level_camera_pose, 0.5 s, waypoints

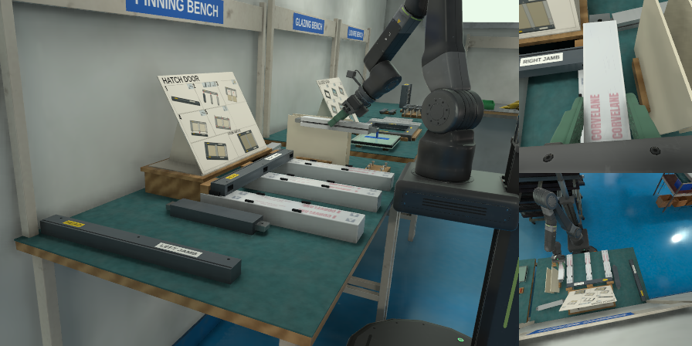R 266 227 1459, -62 71 32, 48 2 88, 45. Base. Camera 1202, 1 28 96, 100 -4 0
R566557615438571532548502588045 B500500500

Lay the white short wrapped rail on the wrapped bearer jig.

R567579605438572530544500590035
